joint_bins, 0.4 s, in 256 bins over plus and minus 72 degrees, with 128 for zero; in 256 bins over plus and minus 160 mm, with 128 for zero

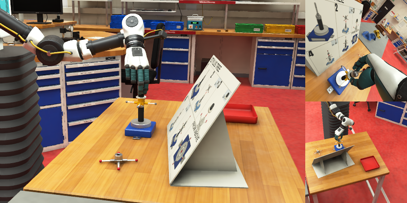R joints 48 -8 57 -43 -100 77, 602 -258 155, 0 1 -100, 16 -99 -1, 26, tips 15 26 125, 23 67 125, 6 68 126, -10 40 65, -21 39 58. Torso joints 408. Base. Camera 619 -1398 437, 2 96 -28, 100 -1 2

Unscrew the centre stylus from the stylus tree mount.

147 129 91 137 117 173 69 128 128 128 128 128 128 128 128 128 128 128 128 128 128 129 128 128 128 128
